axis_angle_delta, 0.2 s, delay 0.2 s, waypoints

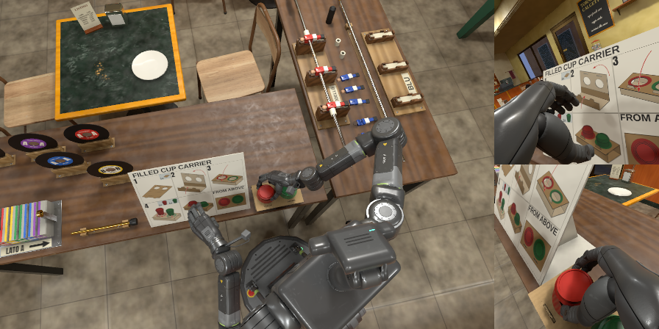R 350 -102 72, -5 54 -84, 100 8 0, 55, tips 15 13 124, 24 83 126, 6 82 125, -11 43 56, -22 42 51. L 414 147 170, 59 -24 -77, -80 -17 -57, 66, tips 14 -6 124, 21 -87 125, 4 -87 125, -12 -88 122, -27 -90 109. Base. Camera 119 198 1357, 27 -23 -93, -63 -78 1

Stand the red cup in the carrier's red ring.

right position: 0.0 0.0 -0.7; rotation: 0.04 -0.09 -1.00 0.5; gripper: 5.8; thumb: 0.0 -0.1 0.0; index: 0.0 0.1 0.0; middle: 0.0 0.1 0.0; ring: 0.0 0.0 0.0; little: 0.1 -0.1 0.1
left position: 0.1 0.0 0.0; rotation: 0.59 -0.70 0.40 0.4; gripper: 6.7; thumb: 0.0 0.0 0.0; index: 0.0 0.0 0.0; middle: 0.0 0.0 0.0; ring: 0.0 0.0 0.0; little: 0.0 0.0 0.0
base: 0.0 0.0 0.0
